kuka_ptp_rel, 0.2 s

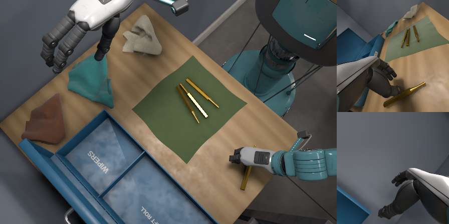R joints 121 26 -92 61 -129 46 -128, 761 -201 1338, 67 0 -74, 74 -1 67, 80, tips 15 -1 124, 21 94 125, 4 95 125. L joints 76 40 -78 81 88 -52 -23, 569 161 903, -1 1 -100, -53 85 2, 29, tips 15 -25 125, 21 -68 125, 4 -69 125. Torso joints 312. Base. Camera 821 64 1773, -21 -20 -96, -70 72 1

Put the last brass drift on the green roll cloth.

R: GRIP(80.5)
L: PTP_REL {A1 -1.50, A2 -1.00, A3 2.09, A4 -6.92, A5 5.95, A6 -2.39, A7 -13.20}
L: GRIP(28.9)
